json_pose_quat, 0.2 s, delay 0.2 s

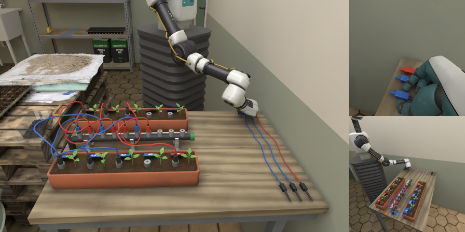R 487 -39 14, -42 39 -82, 68 73 0, 8, tips 15 30 124, 15 63 125, 6 43 74, -10 40 66, -21 39 60. Base. Camera 922 -945 586, -60 60 -53, 70 71 1
{"arm": {"position": [0.487, -0.039, 0.014], "rotation": [0.279, -0.350, -0.888, -0.108], "gripper": 0.008, "thumb": [0.015, 0.030, 0.124], "index": [0.015, 0.063, 0.125], "middle": [0.006, 0.043, 0.074], "ring": [-0.010, 0.040, 0.066], "little": [-0.021, 0.039, 0.060]}, "base": [0.000, 0.000, 0.000]}

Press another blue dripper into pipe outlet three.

{"arm": {"position": [0.486, -0.040, 0.013], "rotation": [0.280, -0.350, -0.888, -0.107], "gripper": 0.002, "thumb": [0.014, 0.034, 0.124], "index": [0.015, 0.058, 0.125], "ring": [-0.010, 0.040, 0.065]}}
